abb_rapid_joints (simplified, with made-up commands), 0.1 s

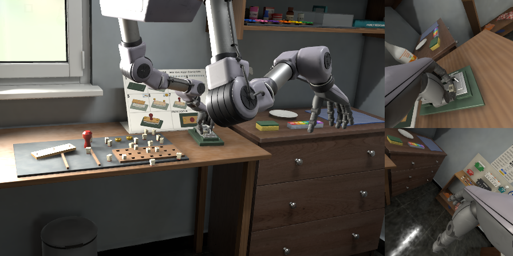R joints -19 28 129 16 -71 18, 385 -348 1072, 0 0 -100, 100 0 0, 96, tips 15 -12 123, 26 105 124, 5 106 125, -16 106 122, -40 102 103. L joints 10 7 66 17 -40 -16, 515 319 850, 0 0 -100, -99 13 0, 5, tips 15 -32 124, 22 -60 125, 5 -45 62, -12 -43 56, -28 -40 51. Torso joints 668. Base. Camera -688 -1052 1413, 61 74 -29, 78 -62 6
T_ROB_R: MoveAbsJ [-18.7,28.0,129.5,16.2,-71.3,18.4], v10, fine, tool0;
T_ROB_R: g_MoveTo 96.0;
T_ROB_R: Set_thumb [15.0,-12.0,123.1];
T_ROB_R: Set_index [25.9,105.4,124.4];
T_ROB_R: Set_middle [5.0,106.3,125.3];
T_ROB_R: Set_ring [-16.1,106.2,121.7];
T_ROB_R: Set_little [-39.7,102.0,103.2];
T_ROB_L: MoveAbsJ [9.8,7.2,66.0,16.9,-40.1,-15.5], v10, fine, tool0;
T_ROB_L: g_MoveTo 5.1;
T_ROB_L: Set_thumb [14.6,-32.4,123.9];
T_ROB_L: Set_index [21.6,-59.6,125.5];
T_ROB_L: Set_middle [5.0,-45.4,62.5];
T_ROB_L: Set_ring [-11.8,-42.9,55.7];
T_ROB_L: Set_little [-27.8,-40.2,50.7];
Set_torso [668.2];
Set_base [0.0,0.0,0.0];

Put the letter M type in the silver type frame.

T_ROB_R: MoveAbsJ [-18.7,28.1,129.5,16.3,-71.2,18.4], v10, fine, tool0;
T_ROB_L: MoveAbsJ [9.8,7.0,65.9,16.7,-39.9,-15.5], v10, fine, tool0;
T_ROB_L: g_MoveTo 0.0;
T_ROB_L: Set_thumb [16.9,-43.2,120.9];
T_ROB_L: Set_index [20.6,-49.1,122.0];
T_ROB_L: Set_middle [5.0,-44.6,63.1];
T_ROB_L: Set_ring [-11.6,-42.1,56.4];
T_ROB_L: Set_little [-27.5,-40.3,50.6];
